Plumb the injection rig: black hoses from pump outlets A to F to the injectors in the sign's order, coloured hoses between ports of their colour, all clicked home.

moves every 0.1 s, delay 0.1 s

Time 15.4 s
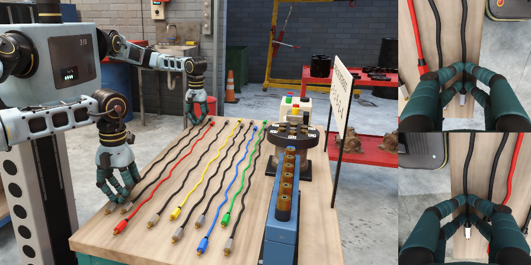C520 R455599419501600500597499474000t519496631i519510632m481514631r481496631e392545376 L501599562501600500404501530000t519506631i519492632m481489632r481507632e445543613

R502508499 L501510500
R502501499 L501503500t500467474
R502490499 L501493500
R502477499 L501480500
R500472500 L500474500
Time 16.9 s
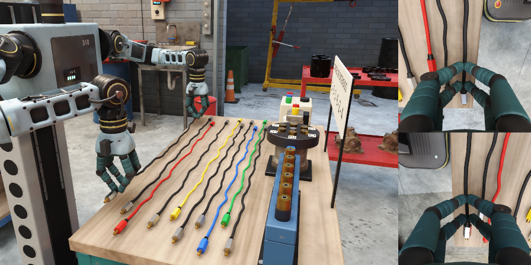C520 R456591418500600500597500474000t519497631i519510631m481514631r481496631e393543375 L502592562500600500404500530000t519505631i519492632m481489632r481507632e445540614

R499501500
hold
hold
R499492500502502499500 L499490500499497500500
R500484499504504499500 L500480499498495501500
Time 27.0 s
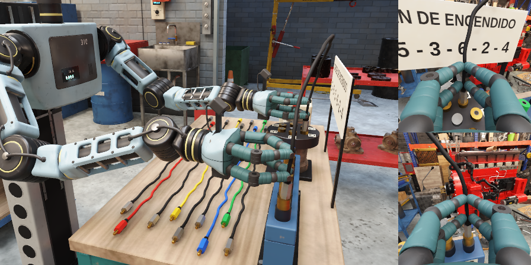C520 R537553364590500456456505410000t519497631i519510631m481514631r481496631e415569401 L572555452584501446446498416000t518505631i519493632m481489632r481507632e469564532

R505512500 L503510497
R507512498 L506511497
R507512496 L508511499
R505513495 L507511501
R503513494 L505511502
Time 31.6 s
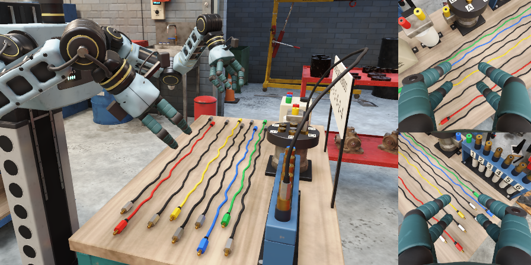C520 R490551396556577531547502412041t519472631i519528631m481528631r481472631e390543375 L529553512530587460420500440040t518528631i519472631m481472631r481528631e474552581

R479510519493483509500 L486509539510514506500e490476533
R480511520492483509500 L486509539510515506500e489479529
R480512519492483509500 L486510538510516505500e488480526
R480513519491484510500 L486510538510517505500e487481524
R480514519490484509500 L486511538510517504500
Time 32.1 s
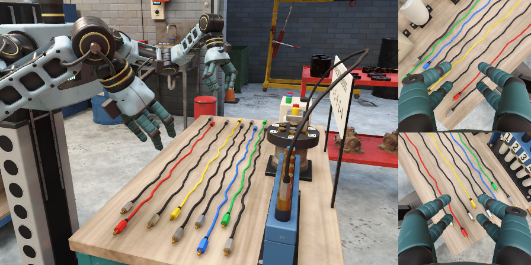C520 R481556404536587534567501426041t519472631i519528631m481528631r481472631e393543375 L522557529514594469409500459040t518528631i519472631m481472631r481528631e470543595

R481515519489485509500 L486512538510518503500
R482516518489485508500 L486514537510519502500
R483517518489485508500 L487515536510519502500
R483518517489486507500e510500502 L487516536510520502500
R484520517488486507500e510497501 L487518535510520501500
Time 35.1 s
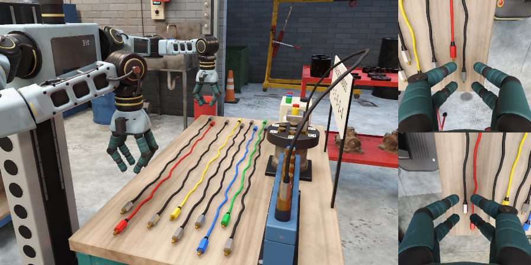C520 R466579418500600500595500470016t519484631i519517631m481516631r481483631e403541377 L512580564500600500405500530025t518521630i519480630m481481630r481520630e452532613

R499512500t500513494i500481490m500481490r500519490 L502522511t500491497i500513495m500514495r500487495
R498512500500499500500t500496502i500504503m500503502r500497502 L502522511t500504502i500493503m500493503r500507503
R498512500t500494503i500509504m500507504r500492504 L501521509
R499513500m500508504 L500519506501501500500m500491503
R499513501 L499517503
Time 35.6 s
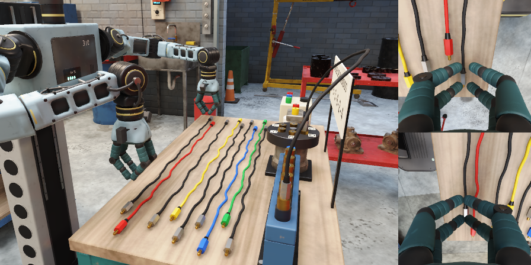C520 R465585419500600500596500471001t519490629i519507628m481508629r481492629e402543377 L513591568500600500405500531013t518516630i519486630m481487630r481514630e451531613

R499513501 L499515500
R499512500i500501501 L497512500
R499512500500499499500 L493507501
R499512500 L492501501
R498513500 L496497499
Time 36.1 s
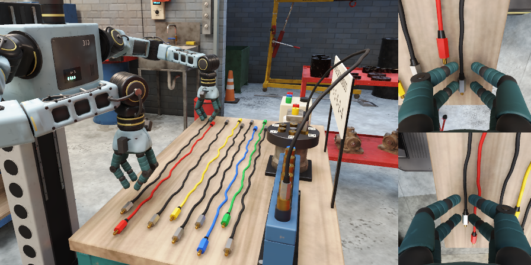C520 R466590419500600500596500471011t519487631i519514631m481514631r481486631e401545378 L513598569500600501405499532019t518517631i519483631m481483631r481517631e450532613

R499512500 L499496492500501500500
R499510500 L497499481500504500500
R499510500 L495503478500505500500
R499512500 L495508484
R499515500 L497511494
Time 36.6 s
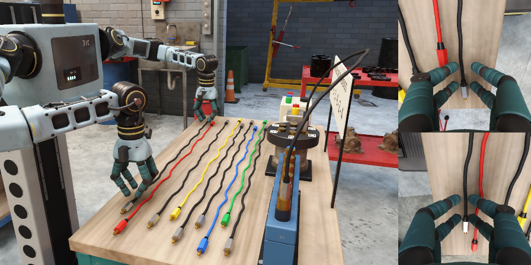C520 R465596419500600500596500472011t519487631i519514631m481514631r481486631e401546378 L511598565500600501406500535019t518517631i519483631m481483631r481517631e451534612

R499516500 L498514499
R499513500 L498513501
R499511500t500504500i500495500m500495500r500504500 L499513500t500496500i500504500m500505500r500496500
Rm500495500 Lm500505500
L500513500t500497501
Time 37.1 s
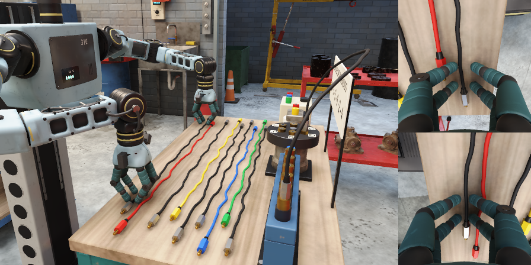C520 R465599419502600500596498472011t519487631i519514631m481514631r481487631e400547379 L510599563501600500407501536019t518516630i519481631m481481631r481516631e452536612

Rt500504501i500494500m500494500r500504501 Lt500496500i500504500r500496500
R501511500501500502500t500504501i500494500 Li500504500r500496500
Rt500505500r500505500 Li500504500r500496500
Rt500505500i500494500m500494500r500505500 Lt500501500i500505500r500496500
Rt500506499i500493499m500493499r500506499 Lr500496500
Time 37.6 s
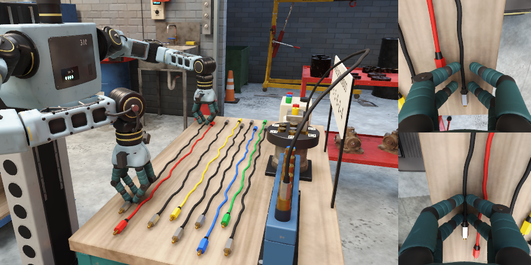C520 R465599419502600500596499472001t519492632i519509632m481511632r481490631e400547379 L510599563501600500407501537012t518515631i519486631m481481631r481512631e452536612

Rt500507499i500493499 Li500505500m500506499r500496500
Rt500503499i500497499m500492499r500507499 Lt500501501m500501500r500496500
Lt500502501i500499500r500496500
Rt500504498i500494498m500495498r500504498 Lr500496500
Rt500517491i500475486m500476487r500523487 Lt500489496i500519492m500519492r500483492
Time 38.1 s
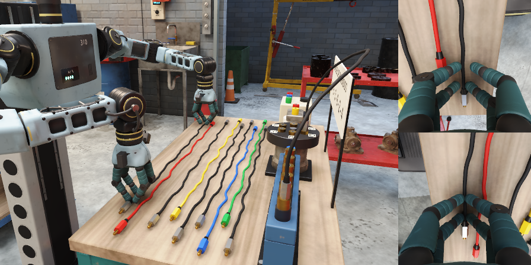C520 R465599419501600500596499472000t519492632i519509633m481510633r481491632e400547379 L510599563501600500407501536012t518515630i519487631m481485631r481509631e452536612

Rt500529482i500460470m500460471r500539471 Lt500478488i500536477m500537477r500467476
R501511500t500536473i500452454m500453455r500547456 L501511500t500469481i500544463m500545463r500460462
R501505500i500453454 L501505500i500539465m500545463
R501497500 L500496500
R501484500 L500484500i500538466
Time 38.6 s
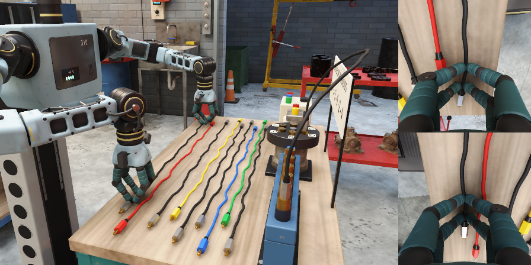C520 R465599419501600500596499472000t519494632i519508632m481509632r481492632e400547378 L510600563502600501407501536000t518510628i519494628m481487630r481505629e452536612

R500473500 L500473500
R498475500 L498474500t500478487i500534473m500540471r500464470
R496485500 Lt500483491i500528481m500534479r500469478
Lt500488495i500520488m500526486r500476486
Lt500485492i500525484m500531482r500472481
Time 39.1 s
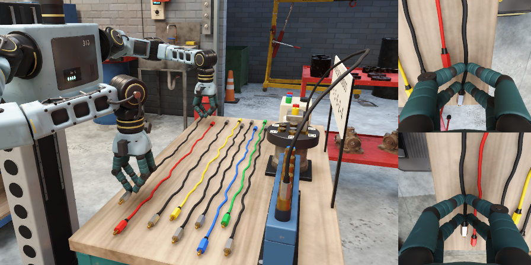C520 R465592419500600500596500472000t519494631i519507632m481509632r481492632e401545378 L510592563500600501407500536000t519510628i519494628m481487630r481506629e452534613

Lt500482490i500529479m500535477r500468476
Lt500479488i500533475m500539473r500464472
Lt500476485i500536470m500542467r500461466
R499496499501501499500 L499494500499499500500t500473482i500539465m500544462r500459461
R500489499503503499500 L500485500497497501500
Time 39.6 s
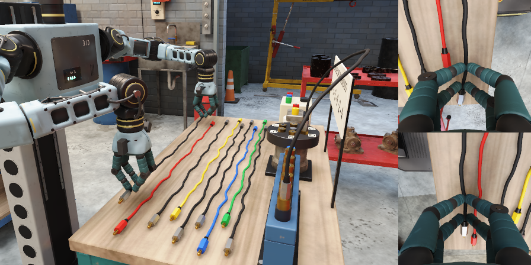C520 R465591419500600500596500472000t519494631i519507632m481509632r481492632e401545378 L510592563500600501407500536000t519510628i519494628m481488630r481506630e452534612

R501480499507506498500 L500474498495494501500
R502474498510509497500 L501467496493492502500
R504469497513512495500 L503461492491490502500
R507467496515513493500 L505459489489488503500
R510465494515515492500 L507458484487487503500
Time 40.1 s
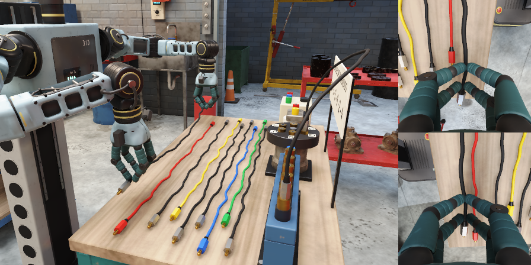C520 R466584419503600509594500465000t519494631i519507632m481509632r481492632e398542376 L511583562498600495404500530000t519510628i519495628m481488630r481506630e452531613

R513464493515515492500e487486494 L508459480487486503500
R516464492515516491500 L510461476487486503500
R519465492515516491500 L511463473487486502500e517507488
R521467492514516490500 L513466471486487501500e518508486
R524468491513516490500 L514469469486487500500e517507486
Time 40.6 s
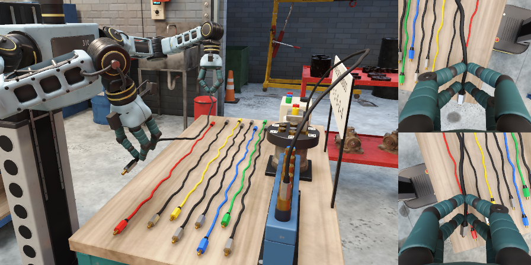C520 R473567416521593530582500443000t519494631i519507632m481509632r481492632e392537374 L515564553497596474400499508000t519510628i519495628m481488630r481506630e457534609

R525469491512516489500 L515472467486487500500
R527470490511515488500 L516474465487486499500
R528471490510515487500 L517476464487486499500
R529473490510515487500 L517478463487486498500
R529475490509516487500 L518480463486486498500
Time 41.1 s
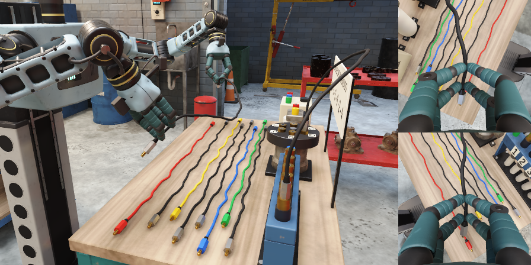C520 R485554412543582538566500425000t519494631i519507632m481509632r481492632e391535373 L522552538504590456401499488000t518510628i519495628m481488630r481506630e465537603

R530477490509515487500 L518482462486486497500
R530479490508515487500 L519484462486486497500
R530481490507515487500 L519486461487487496500
R529483491506515486500 L520487460487487495500
R529484491505515486500 L520489460487486495500
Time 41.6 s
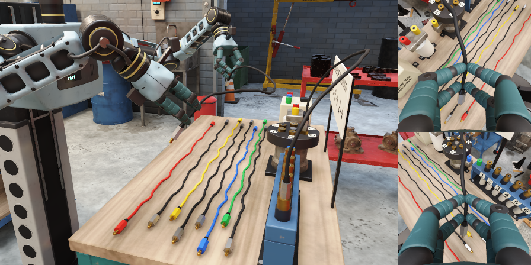C520 R498545408564568536549500413000t519494631i519507632m481509632r481492632e394536374 L530544522516580442405497470000t518510628i519495628m481488630r481506630e471540595

R528487492505514486500 L521490460487486494500
R528489492504514486500 L521492461487486494500
R527492492504514486500 L522494461488486493500
R526494493503514487500 L522495460488486493500
R525496493502514487500 L523497460488486493500
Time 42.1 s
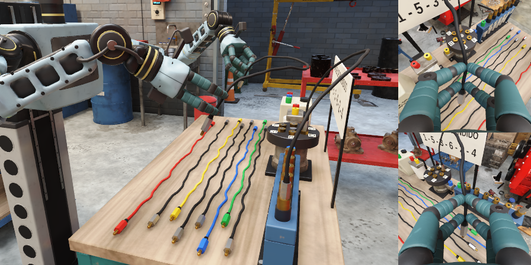C520 R512538403584550523528499404000t519494631i519507632m481509632r481492632e397539375 L541539503535565433413496450000t518510628i519495628m481488630r481506630e475544586

R525498494501514487500 L523498460488487492500
R525500494501514487500 L524500461489487491500
R525503494501514487500 L525502461489486491500
R525505494500514487500e516520513 L526504462490486491500
R525507494499513488500e519523517 L526506463490486491500
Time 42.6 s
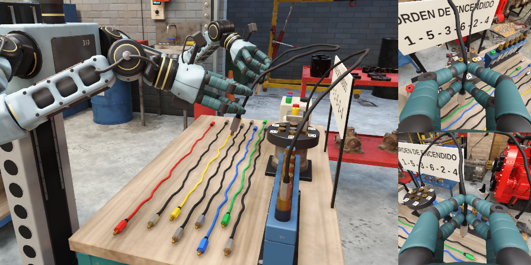C520 R523536400594534508509499400000t519494631i519507632m481509632r481492632e403546379 L551538487553551432423495436000t518510628i519495628m481488630r481506630e479549574

R525508494499513488500e521526521 L527508464490486490500
R526510494499514488500e523529526 L527510464490486489500
R525512494498514488500e523530530 L527513467491486489500
R524513495498514489500 L526514471492486489500
R521513496498513490500 L524514476493487489500
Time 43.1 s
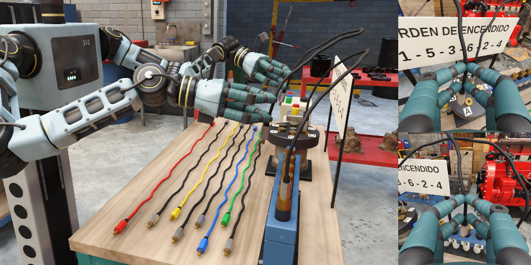C520 R536540396598515487487499401000t519494631i519507632m481509632r481492632e411556387 L565541469573531440439493421000t518510628i519495628m481488630r481506630e480554557

R518512497498512492500 L520514481494489490500
R515510497497509493500 L516513486496492492500
R512509498498507496500 L513511491497494494500
R508506499498504497500 L509508495
L504505498
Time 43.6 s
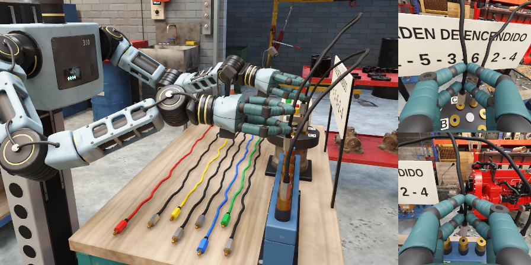C520 R544544393596504473473498404000t519494631i519507632m481509632r481492632e419565400 L574546461584517449449492414000t518510628i519495628m481488630r481506630e477558542

hold
R499499501500501500500 L499500501500499500500
hold
hold
hold
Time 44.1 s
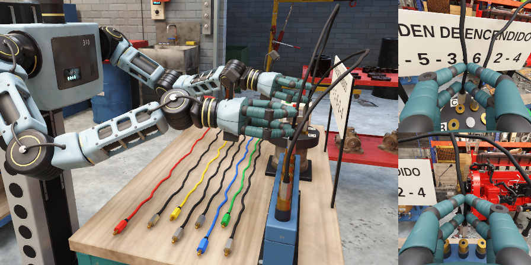C520 R545545393595502470470498405000t519494631i519507632m481509632r481492632e420566402 L575547459586515451451492413000t518510628i519495628m481488630r481506630e476558540

hold
R498499501
R498499502 L498499502
hold
hold
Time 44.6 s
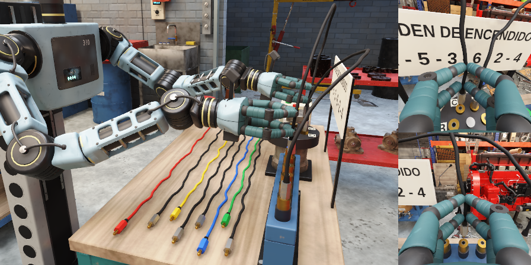C520 R545545393595502470470498405000t519494631i519507632m481509632r481492632e420566402 L575547459586515451452492413000t518510628i519495628m481488630r481506630e476559540

hold
hold
hold
R501503501500500504500 L499505501498500499500
R502508502500500508500 L499511501497500498500e497505500
R502508502 L500512501
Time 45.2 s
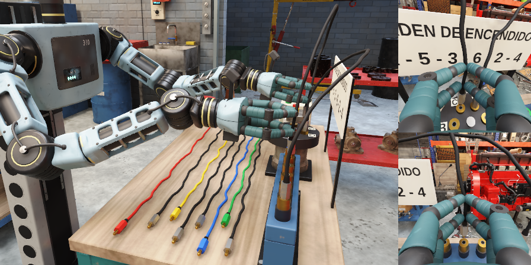C520 R545546393595503470470498405000t519494631i519507632m481509632r481492632e420566402 L575548460586514451452492413000t518510628i519495628m481488630r481506630e476559540

R501506501 L500508501
R499504501 L499505501
R499505501500500501500 L498505500
R499506501 L499506500
R500507500 L500507500
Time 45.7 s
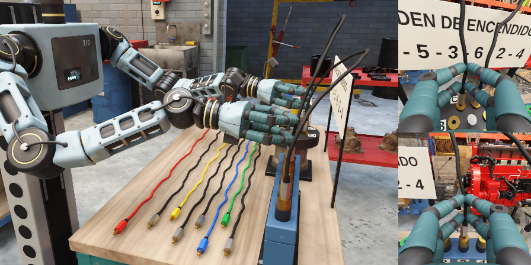C520 R546549393595509470470496405000t519494631i519507632m481509632r481492632e421565401 L576552460586512451451491413000t518510628i519495628m481488630r481506630e475561540

R500506500
hold
L501504501
hold
L501503501
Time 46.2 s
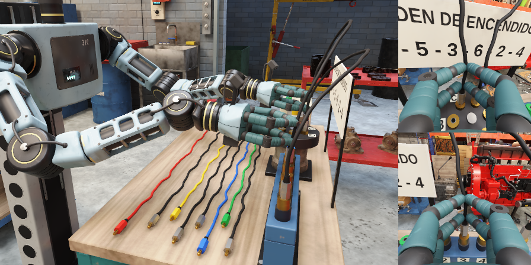C520 R546550394595509470470496405000t519494631i519507632m481509632r481492632e421566402 L575553460586512450451491413000t518510628i519495628m481488630r481506630e474561539

hold
hold
hold
hold
R499506500 L500502501
R499508499e498500498 L500504501
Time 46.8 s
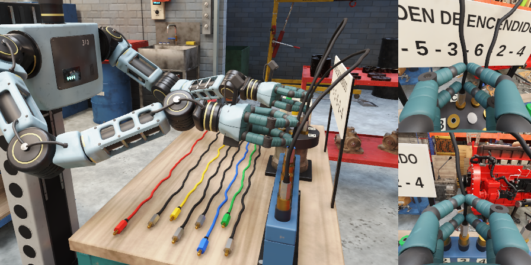C520 R546550394595509470470496405000t519494631i519507632m481509632r481492632e421566402 L576553460586512450451491413000t518510628i519495628m481488630r481506630e474561539

R500510499 L501506501
R502511499 L502509500
R503513499 L503512500
R504514499 L504514500
R503514498 L503514500
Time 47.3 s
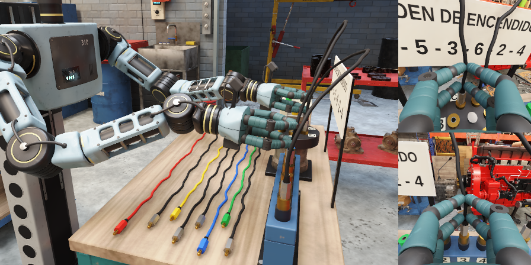C520 R546551394595508470470496405000t519494631i519507632m481509632r481492632e421566402 L576554460586511450451491413000t518510628i519495628m481488630r481506630e474561539

R501514499 L502513500
R503514499 L503512498
R505513500 L504509496
R506513497 L506509497
R506513495 L507509499
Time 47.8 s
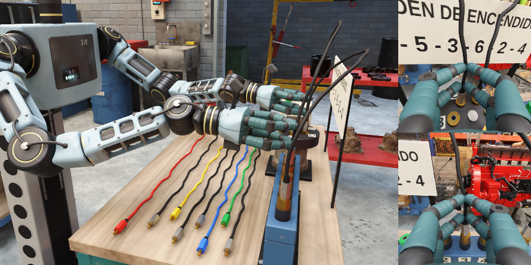C520 R546552394595508470470495405000t519494631i519507632m481509632r481492632e421566403 L575555460586511450451491413000t518510628i519495628m481488630r481506630e474561538

R504514493 L506510501
R502514494 L505510502
L504510501
R502510499 L504509499
R501507500 L502505500
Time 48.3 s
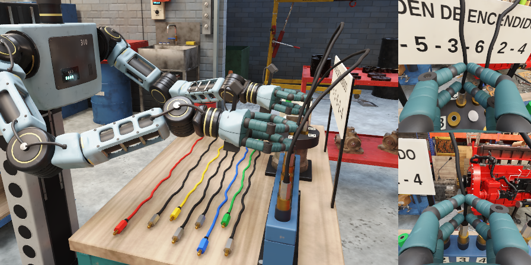C520 R546553393595508470470496405000t519494631i519507632m481509632r481492632e421566403 L576555460586511450451491413000t518510628i519495628m481488630r481506630e474561538

R500502501 L500501501
R498498501 L498497502
R496495501500500501500 L497494502
R496495501 L497494502
hold
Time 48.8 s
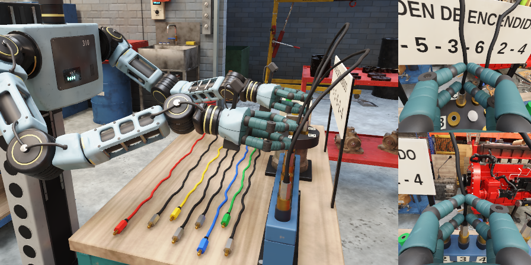C520 R546552393595510470470496405000t519494631i519507632m481509632r481492632e420566402 L576555460586512451451491413000t518510628i519495628m481488630r481506630e474562539

hold
hold
L497496502
R499496501501500503500 L498496501501500503500
R500496501503500510500 L500495500505500510500
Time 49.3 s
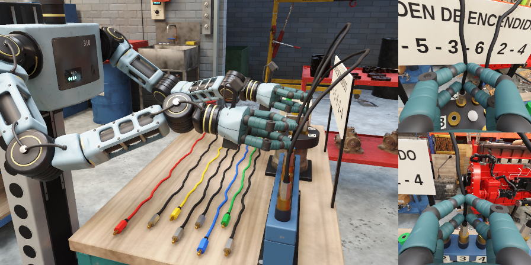C520 R546552393595510470470495405000t519494631i519507632m481509632r481492632e420566401 L575554460586513451452491413000t518510628i519495628m481488630r481506630e474562540

R502495500505500517500t500532477i500456460m500456461r500544461e516473489 L502495499508500516500t500478487i500534473m500540470r500463470e519470498
R503496500506500521500t500518488i500471480m500470480r500529481 L503495499511500519500t500483491i500528481m500534478r500469478
R499495501506500520500t500497498i500499496m500498496r500502496 L499495501510500518500t500485492i500525484m500531481r500472481
R493495503505499516500t500489500i500510499m500508499r500491499 L493494504508500514500t500493497i500512493m500518491r500486491
R482494507504499511500t500489500i500512499m500509499r500490499 L482493510505500510500t500507502i500491501m500498499r500508500
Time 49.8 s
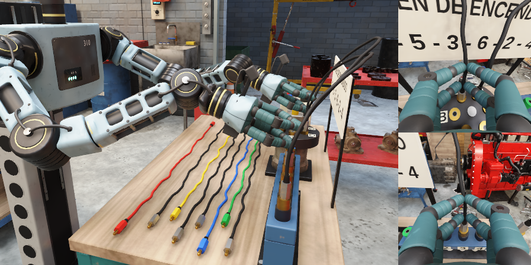C520 R547551393589535471471495404000t518491630i519508631m481510631r481491631e425557398 L577554459580538454454491412000t519510628i519494628m481487630r481506630e479552539

R469494510503500508500t500486501i500516501m500514501r500486501 L471492516504500507500t500512503i500484503m500491501r500516502
R461493512502499506500t500490500m500511500r500489500e482502486 L465492520503501505500t500517503i500478503m500483502r500522503
R459492510501498505500t500490500i500511500m500511500r500489500 L466494519503503505500t500514501i500482502m500484502r500518502
R459492505501495504500i500507500 L469494517503505505500t500508500i500490500
R459493501501491505500 L470494516504508506500t500503500i500496500e501502523
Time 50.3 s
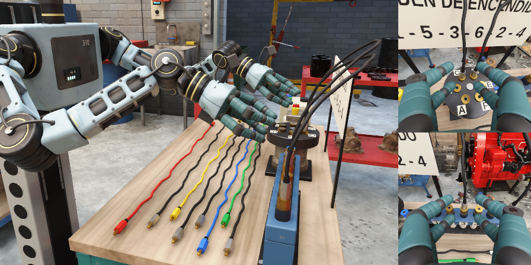C520 R533548397585545474473496404036t518474631i519526631m481525631r481475631e421556393 L564551466576547455453492412037t519527631i519474631m481475631r481525631e479554546

R457495496502488507500t500499500 L469494517506511508500
R457496493502486508500 L469495517507514509500
R458497490502485509500 L468496517508516510500r500501500
R459499488501484510500 L469498516508517510500
R460501486501484511500 L469500516509517509500
